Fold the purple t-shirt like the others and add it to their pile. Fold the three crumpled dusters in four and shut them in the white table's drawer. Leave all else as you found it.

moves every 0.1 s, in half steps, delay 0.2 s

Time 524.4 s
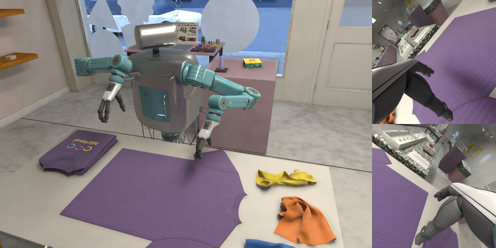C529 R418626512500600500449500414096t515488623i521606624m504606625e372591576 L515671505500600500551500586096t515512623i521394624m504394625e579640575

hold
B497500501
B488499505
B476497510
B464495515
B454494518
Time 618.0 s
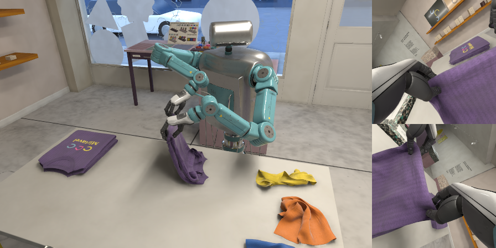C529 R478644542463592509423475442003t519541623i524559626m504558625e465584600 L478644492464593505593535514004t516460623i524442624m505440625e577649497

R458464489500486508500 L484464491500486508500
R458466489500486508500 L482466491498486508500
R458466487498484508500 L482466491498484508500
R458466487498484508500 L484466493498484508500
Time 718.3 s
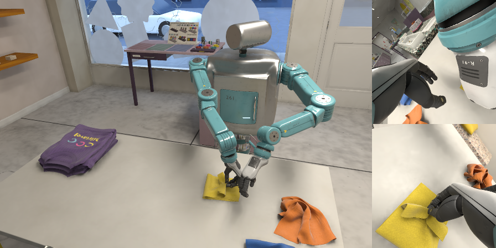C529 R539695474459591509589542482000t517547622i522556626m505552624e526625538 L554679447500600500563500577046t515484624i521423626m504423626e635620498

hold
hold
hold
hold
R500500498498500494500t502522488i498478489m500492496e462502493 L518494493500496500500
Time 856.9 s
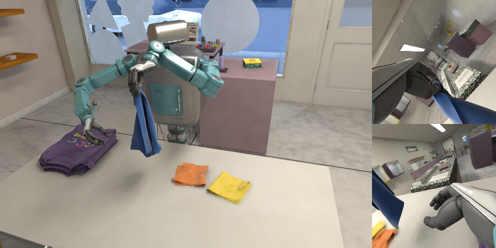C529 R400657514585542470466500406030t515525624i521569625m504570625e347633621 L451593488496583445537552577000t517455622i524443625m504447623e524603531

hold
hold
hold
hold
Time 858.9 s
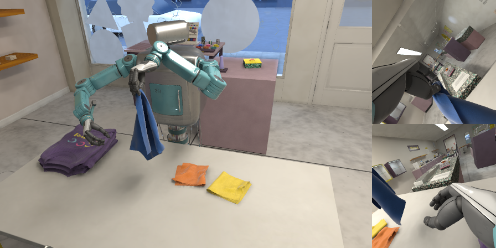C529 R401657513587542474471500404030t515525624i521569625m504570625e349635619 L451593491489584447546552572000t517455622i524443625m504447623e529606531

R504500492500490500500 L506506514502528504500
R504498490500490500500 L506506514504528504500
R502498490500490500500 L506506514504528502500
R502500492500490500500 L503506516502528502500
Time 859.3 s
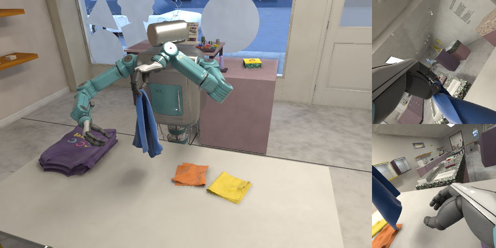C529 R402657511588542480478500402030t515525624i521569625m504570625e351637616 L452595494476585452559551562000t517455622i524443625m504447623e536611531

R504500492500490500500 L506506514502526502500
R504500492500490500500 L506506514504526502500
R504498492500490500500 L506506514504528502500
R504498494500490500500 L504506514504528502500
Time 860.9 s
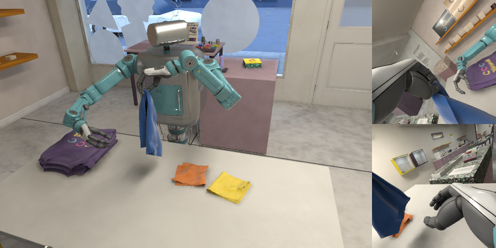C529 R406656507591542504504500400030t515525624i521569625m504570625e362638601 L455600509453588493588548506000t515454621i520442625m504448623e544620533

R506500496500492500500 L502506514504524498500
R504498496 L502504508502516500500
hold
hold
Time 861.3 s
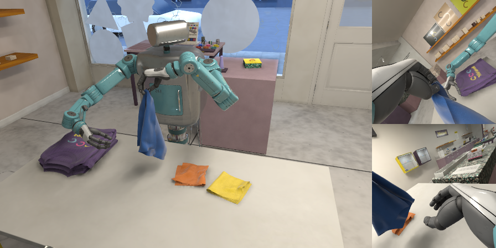C529 R407656506590542508509500400030t515525624i521569625m504570625e364638598 L455601512453588504588547493000t515454621i520442625m503448623e541620533

hold
hold
hold
hold
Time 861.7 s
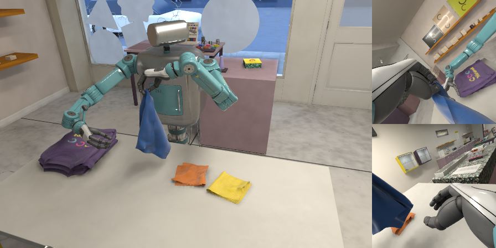C529 R407656506590542508509500400030t515525624i521569625m504570625e364638598 L455601512453588504588547492000t515454621i520442625m503448623e541620533

hold
hold
hold
hold
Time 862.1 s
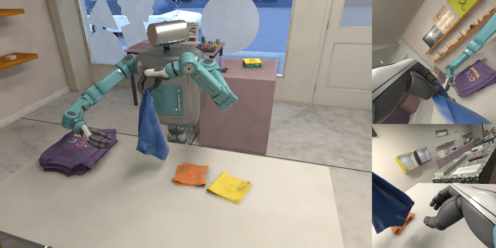C529 R407656506590542508509500400030t515525624i521569625m504570625e364638598 L455601512453588504588547493000t515454621i520442625m503448623e541620533

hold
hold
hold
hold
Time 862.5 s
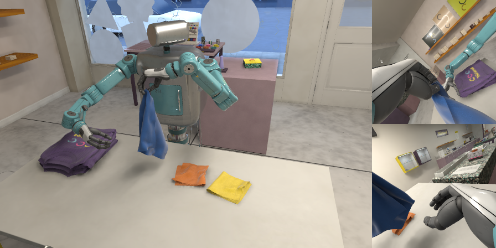C529 R407656506590542508509500400030t515525624i521569625m504570625e364638598 L455601512453588504588547493000t515454621i520442625m503448623e541620533

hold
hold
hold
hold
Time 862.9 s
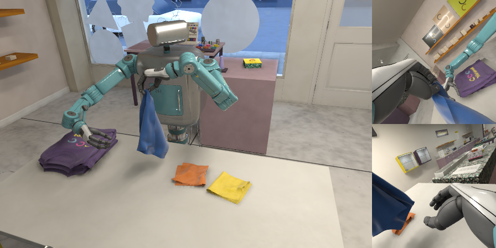C529 R407656506590542508509500400030t515525624i521569625m504570625e364638598 L455601512453588504588547493000t515454621i520442625m503448623e541620533

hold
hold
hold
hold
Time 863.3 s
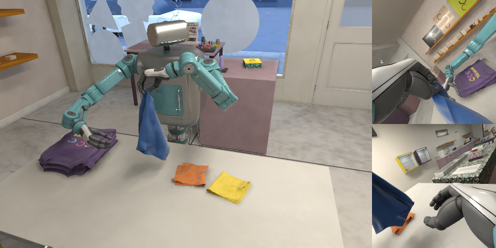C529 R407656506590542508509500400030t515525624i521569625m504570625e364638598 L455601512453588504588547493000t515454621i520442625m503448623e541620533

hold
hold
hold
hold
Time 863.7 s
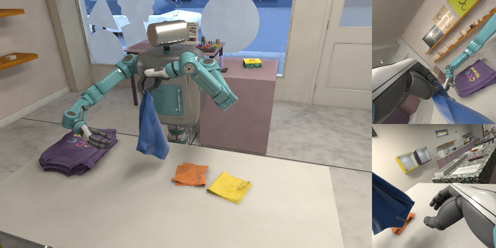C529 R407656506590542508509500400030t515525624i521569625m504570625e364638598 L455601512453588504588547493000t515454621i520442625m503448623e541620533

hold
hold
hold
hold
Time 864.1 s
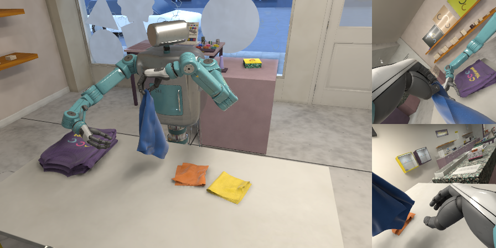C529 R407656506590542508509500400030t515525624i521569625m504570625e364638598 L455601512453588504588547493000t515454621i520442625m503448623e541620533

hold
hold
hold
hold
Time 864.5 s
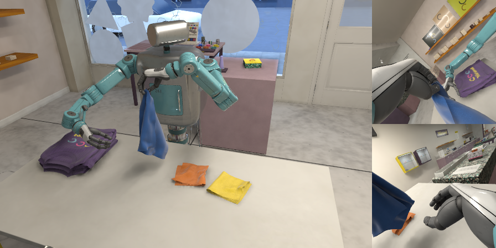C529 R407656506590542508509500400030t515525624i521569625m504570625e364638598 L455601512453588504588547493000t515454621i520442625m503448623e541620533

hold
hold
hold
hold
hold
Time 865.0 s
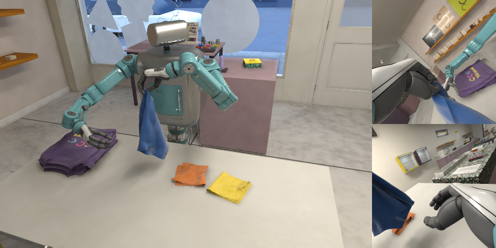C529 R407656506590542508509500400030t515525624i521569625m504570625e364638598 L455601512453588504588547493000t515454621i520442625m503448623e541620533

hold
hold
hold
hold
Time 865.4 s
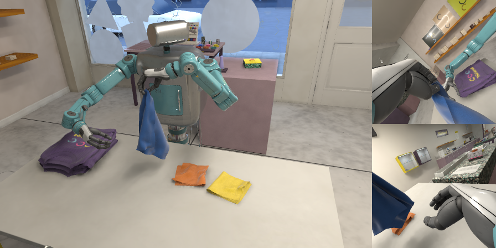C529 R407656506590542508509500400030t515525624i521569625m504570625e364638598 L455601512453588504588547493000t515454621i520442625m503448623e541620533

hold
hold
R518502499500504496500
R536502497500510490500t500499500i500501500
R544502498500512488500t500503500i500498500m500499500
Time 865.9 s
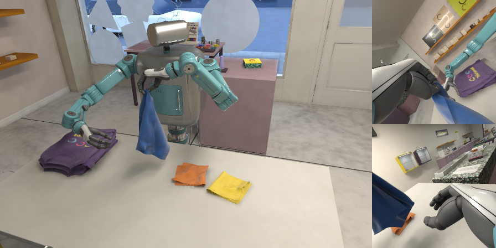C529 R408656506591541507508500400030t515525624i521569625m504570625e364638598 L455601512453588504588547493000t515454621i520442625m503448623e541620533

R542502497498512488500t500500501i500499500e498518514
R542502497498512488500t500504500i500497500m500498500 Le506494500
R544504498500512488500t500499500i500501500m500500501
R544502498500512488500i500501500m500499500
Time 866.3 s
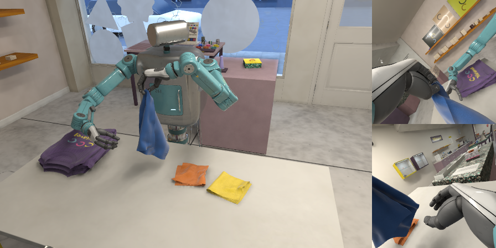C529 R418656505594533499499500400028t515526624i521568625m504569625e364642601 L455602512453588504588547493000t515454621i520442625m503448623e541620533

R542502497500512488500t500499500i500501500
R536502499500510490500
R532502499498506490500i500499500
R528502499498506492500t500503500i500498500m500498500
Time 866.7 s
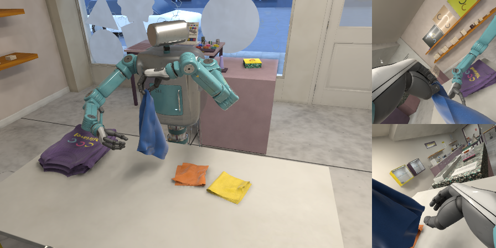C529 R427656504596525491491500400028t515526624i521569625m504568625e365646603 L455601512453588504588547493000t515454621i520442625m503448623e542620533

R526502499500506492500t500501500i500499500m500499500
R526504501500506492500t500503500i500499500m500499500
R526502501498506494500t500499500m500501500
R516500501498504496500
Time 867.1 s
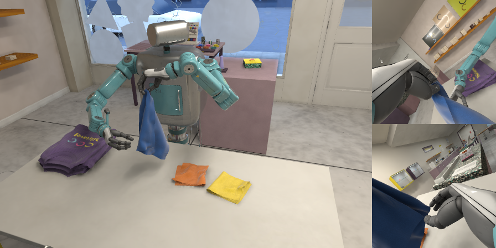C529 R433657504597519487487501401025t516527624i521567625m504567625e367649603 L455601512453588504588547493000t515454621i520442625m503448623e542620533

hold
hold
R500500500
hold
hold
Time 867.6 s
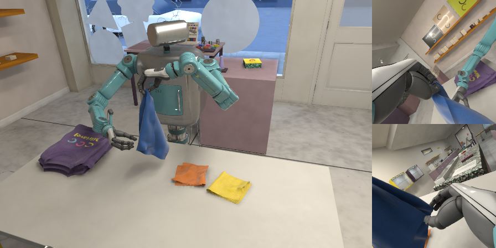C529 R435657504597517485485500401026t515526624i521567625m504568625e368650603 L455601512453588504588547493000t515454621i520442625m503448623e542620533

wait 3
R508500500
R516500503
R520500505
R518502505
R516500503
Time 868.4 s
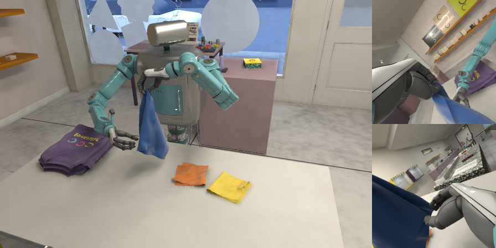C529 R437657504597517485485500401026t515526624i521567625m504568625e368650603 L455601512453588504588547493000t515454621i520442625m503448623e542620533

R518500505
R518500507500498500500
R516500509
R516502509500496500500
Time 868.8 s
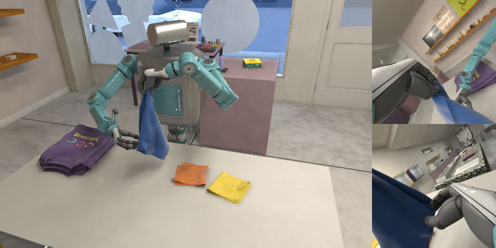C529 R441657505597517485485500401026t515526624i521567625m504568625e368649602 L455601512453588504588547493000t515454621i520442625m503448623e542620533

R514500508
R514500508500498500500
R514500506500496500500t500502500i500498500m500497500
R508500500500492500500t500506499i500497499m500498499
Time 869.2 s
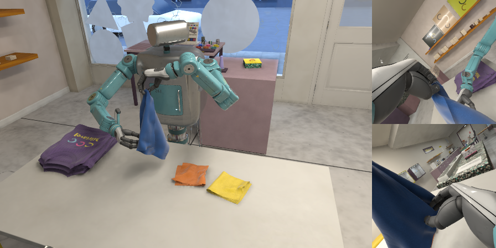C529 R444657507598517487487500401026t515526624i521567625m504568625e368649602 L455601512453588504588547493000t515454621i520442625m503448623e542620533

R502500496500488500500t500501500i500499500m500498500
R498500494500486500500t500503500i500499500m500499500
R498500492500486500500t501511497i500493498m500496499
R500500492500486500500t500503500i500497500m500496500
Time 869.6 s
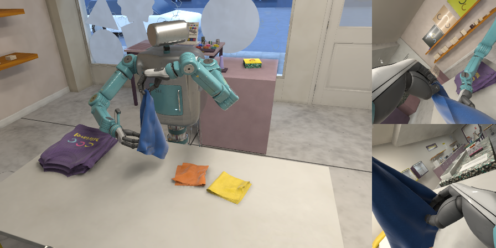C529 R445657507598518494494500400021t515530624i521565625m504566625e371651601 L455601512453588504588547493000t515454621i520442625m503448623e542620533

R498500492500486500500t499502501i500498501m500496501
R498500492500486500500t499498502i500500502m500497501
R498500494500486500500t500501501i500497501m500495500
R498500494500486500500t500504500i500495500
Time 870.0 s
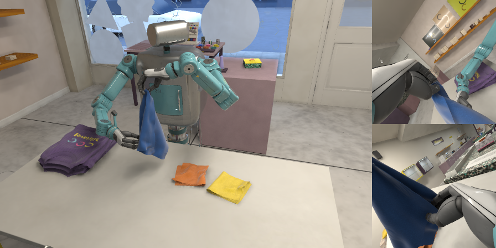C529 R445657506598517506506500400013t515534624i521562625m504561626e376651597 L455601512453588504588547493000t515454621i520442625m503448623e542620533

R498500492500486500500t501508498i500494498m500497499
R500500492500486500500t500502500i500497500m500498500
R500500494500488500500t500503500i500495500m500495500
R498498496500492500500i500497501
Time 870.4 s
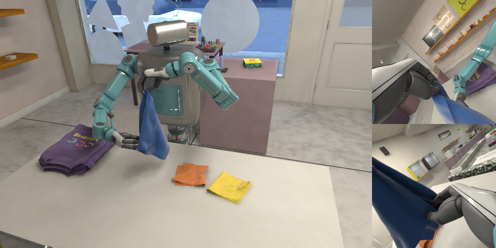C529 R445657505597517515515500401003t516539624i521556625m504557625e380650593 L455601512453588504588547493000t515454621i520442625m503448623e542620533

Rt500503500i500494500m500495500
Rt500504500i500494499m500495500
Rt500505500i500493498m500495500
Rt500506500m500495500
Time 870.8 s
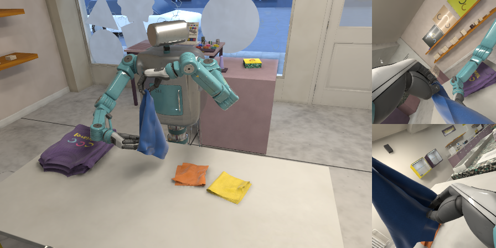C529 R444657504597517519520500402000t515539625i521553626m504551625e383648590 L455601512453588504588547493000t515454621i520442625m503448623e542620533

Rt501510496i499492497m500497498
Rt502524490i498484493m501492495
Rt504536482i497476488m501488493
Rt505538481i498475487m501488493
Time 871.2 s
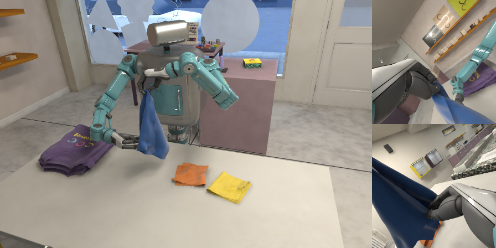C529 R444657504597517519520500402000t515539625i521551626m504549626e383648590 L455601512453588504588547493000t515454621i520442625m503448623e542620533

hold
hold
hold
Rm501488493
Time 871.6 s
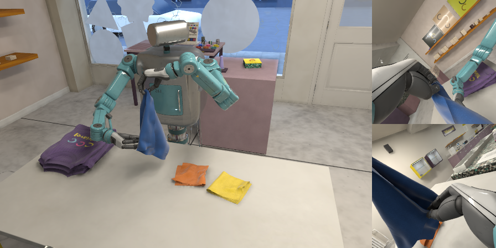C529 R444657504597517519520500402000t515540625i521549625m504549626e383648590 L455601512453588504588547493000t515454621i520442625m503448623e542620533

hold
hold
Ri497476487
hold
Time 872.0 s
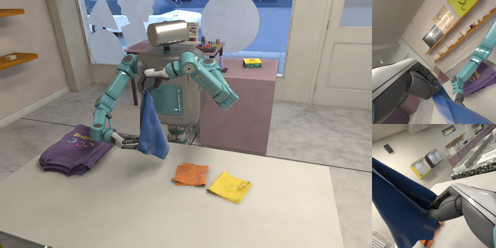C529 R444657504597517519520500402000t515540625i521549625m503547625e383648590 L455601512453588504588547493000t515454621i520442625m503448623e542620533

hold
R486494500500506510500 L504504492504490500500
R470488501497512520500 L507508484510482502500
R464486503495512524500e443472518 L507508482512478504500
R464486503495512522500 L507508480512478504500
R464486501495514522500 L507508480510478504500
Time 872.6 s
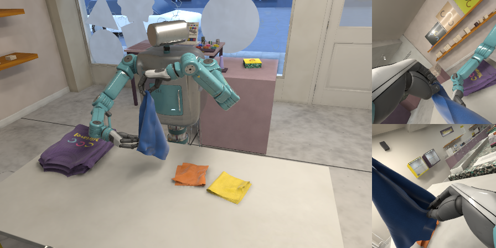C529 R440656504595526514514500401000t515541625i521549625m503547625e375645592 L456602510452588504588548502000t515454621i520442625m503448623e544621534

R466484501497514524500 L507510480510478504500
R466484501497512524500 L507512482512478504500
R468482501495512522500 L505512482512478504500
R468482501495512522500 L503512482510478504500
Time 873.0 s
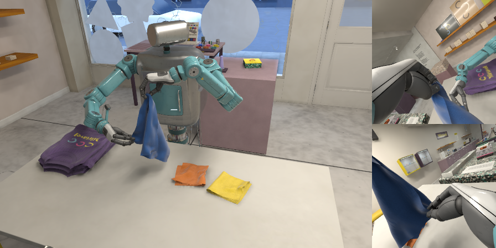C529 R433653504590543504504499400000t515541625i521549625m503547624e366637596 L457604506449586502584550520000t515454621i520442625m503448623e548623535

R468480501497512524500t505536481 L503514482510478504500
R470482499497514524500 L503514482512478504500
R472482499495514524500 L503514480512478504500
R472480501495512524500 L503514482510478504500
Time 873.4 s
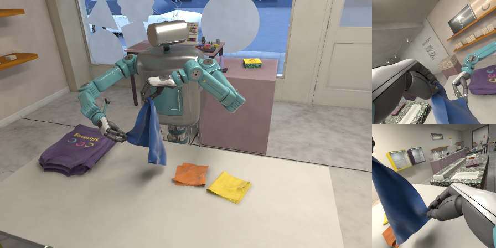C529 R425650504582557494496496400000t515541625i522549625m503547624e359628598 L457607502446584501578550538000t515454621i520442625m503448623e551626536

R472478501497512524500e484452507 L501514482510476506500
R474478499497512522500e488454506 L499516482512476504500
R474480499497514522500 L499518482512478504500
R476480499497514524500 L499518482510478504500
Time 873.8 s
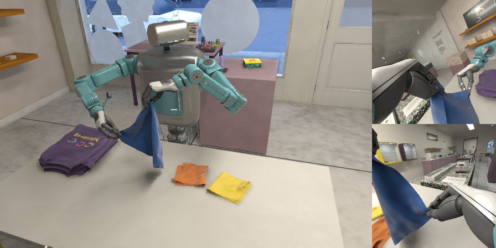C529 R420647504571569486488492401000t515541625i522549625m503547624e356621600 L458610498443582499569549553000t515454621i520442625m503448623e553627537

R476478499495512524500 L499518482510478504500
R478478499495512524500 L499518484510478504500
R478478499495514524500 L497518484510478504500
R478476499497514522500 L495518484512478504500
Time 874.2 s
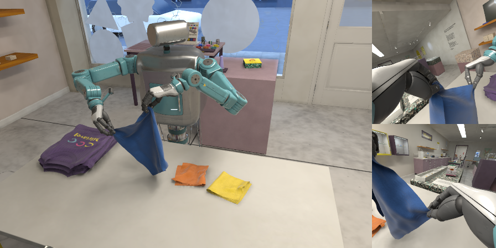C529 R413642503555580476479486403000t515541625i522549625m503547624e354612601 L457614494441580495556546569000t515454621i520442625m503448623e553630538

R480476499497512522500 L495520484512478504500
R480476497495512524500 L493520484510478504500
R482476497495514524500 L493520484510478504500
R482474497497514524500 L493520484512478504500
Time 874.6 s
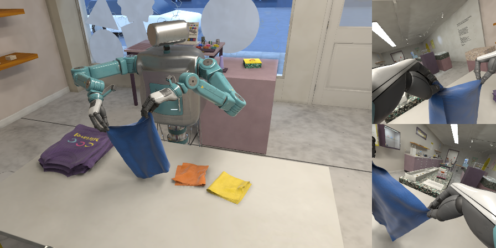C529 R408638503540587470473480406000t515541625i522549625m503547624e354609601 L456617491439579493545542579000t515454621i520442625m503447623e551631538

R482476497497512524500 L491522484512476504500
R484476497495512524500 L491524484510476502500
R486476498495514522500 L491522484510478502500
R486474496497514522500 L489522484510478504500
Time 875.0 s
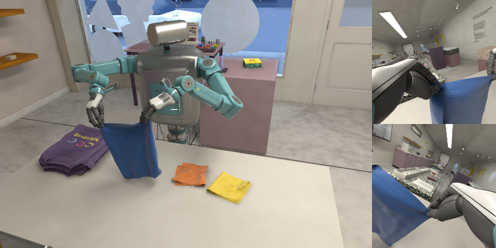C529 R403632502519591464468471410000t514542625i522549625m503547624e356603599 L454623487438578489527535590000t515454621i520442625m503447623e547635538

R486476496497512522500e512472490 L490520486510480504500
R490486498497508516500 L494512492506486502500
L498504498
hold
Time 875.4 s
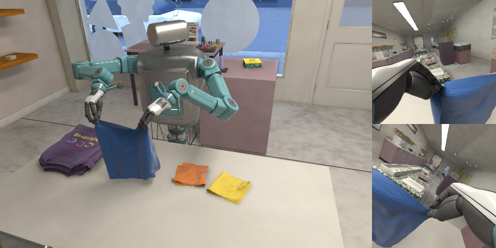C529 R400627501502592460465463414000t514542625i522549625m503547624e359599596 L452627483438577485513529595000t516454621i520442625m503447623e542637538

hold
hold
hold
hold
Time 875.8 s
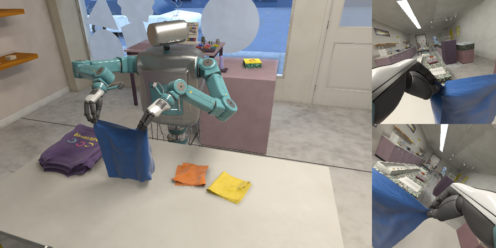C529 R399627501500592460465463414000t514542625i522549625m503547624e359599596 L452627483438577484511529595000t516454621i520442625m503447623e542637538

hold
hold
hold
hold
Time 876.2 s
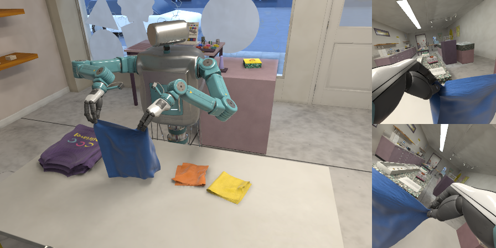C529 R399627501500592460465463414000t514542625i522549625m503547624e359599596 L452627483438577484511529595000t516454621i520442625m503447623e542637538

hold
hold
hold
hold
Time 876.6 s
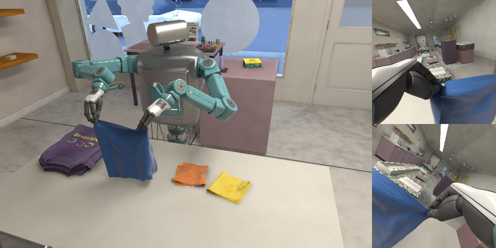C529 R399627501500592460465463414000t514542625i522549625m503547624e359599596 L452627483438577484511529595000t516454621i520442625m503447623e542637538

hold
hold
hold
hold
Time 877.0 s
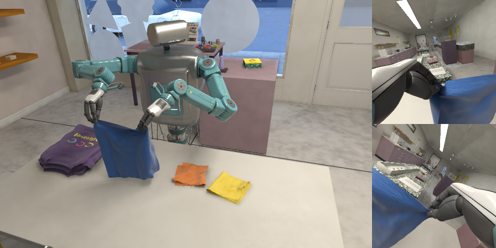C529 R399627501500592460465463414000t514542625i522549625m503547624e359599596 L452627483438577484511529595000t516454621i520442625m503447623e542637538

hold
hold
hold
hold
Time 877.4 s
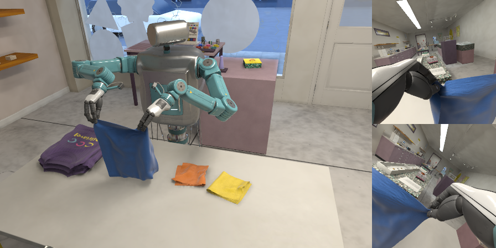C529 R399627501500592460465463414000t514542625i522549625m503547624e359599596 L452627483438577484511529595000t516454621i520442625m503447623e542637538

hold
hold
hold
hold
